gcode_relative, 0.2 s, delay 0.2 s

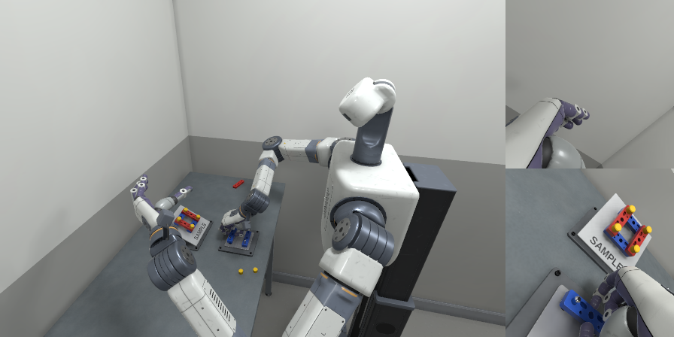R 465 -95 20, -1 -13 -99, 100 2 -1, 9, tips 18 30 106, 18 63 108, 7 45 63, -11 42 56, -22 42 51. L 543 188 426, 3 -99 13, -99 -5 -14, 96, tips 15 12 123, 21 -106 124, 4 -106 125, -13 -107 122, -28 -104 102. Camera 204 693 784, 19 -86 -48, -97 -22 0

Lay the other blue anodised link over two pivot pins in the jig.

T1 G91 G1 X0.0 Y0.0 Z0.0 A0.0 B0.0 C0.0 S0.0
T1 M100 (thumb) 0.1 -1.3 1.5
T1 M100 (index) 0.7 1.3 0.4
